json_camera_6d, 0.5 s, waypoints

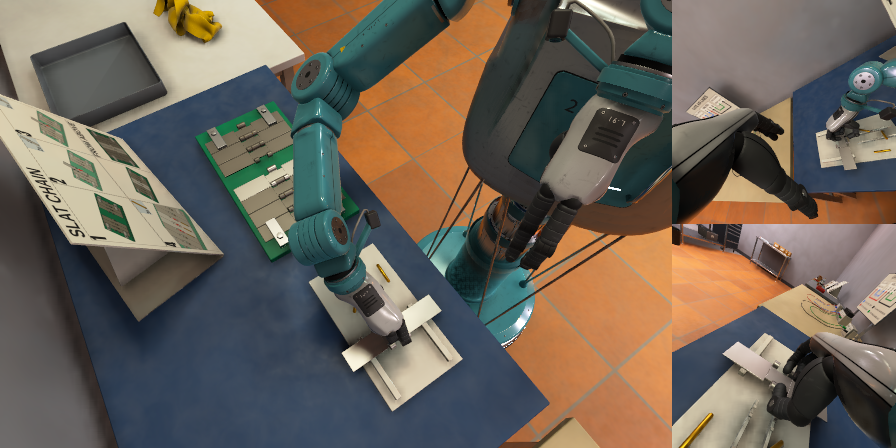R 90 167 670, 23 43 87, 53 70 -48, 9, tips 18 30 106, 18 64 107, 6 44 74. L 224 -12 438, 2 49 87, 50 -76 42, 96, tips 15 12 123, 21 -106 124, 4 -106 125. Base. Camera 702, -2 -49 -87
{"right": {"position": [0.090, 0.167, 0.670], "rotation": [0.814, -0.577, 0.067, 0.533, 0.696, -0.481], "gripper": 0.009, "thumb": [0.018, 0.030, 0.106], "index": [0.018, 0.064, 0.107], "middle": [0.006, 0.044, 0.074]}, "left": {"position": [0.224, -0.012, 0.438], "rotation": [-0.867, -0.424, 0.262, 0.498, -0.761, 0.416], "gripper": 0.096, "thumb": [0.015, 0.012, 0.123], "index": [0.021, -0.106, 0.124], "middle": [0.004, -0.106, 0.125]}, "base": [0.000, 0.000, 0.000]}

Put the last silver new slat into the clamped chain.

{"right": {"position": [0.089, 0.178, 0.687], "rotation": [0.811, -0.581, 0.070, 0.538, 0.693, -0.480], "gripper": 0.009, "thumb": [0.018, 0.030, 0.106], "index": [0.018, 0.064, 0.107], "middle": [0.006, 0.044, 0.074]}, "left": {"position": [0.224, -0.012, 0.438], "rotation": [-0.867, -0.424, 0.262, 0.498, -0.761, 0.416], "gripper": 0.096, "thumb": [0.015, 0.012, 0.123], "index": [0.021, -0.106, 0.124], "middle": [0.004, -0.106, 0.125]}, "base": [0.000, 0.000, 0.000]}
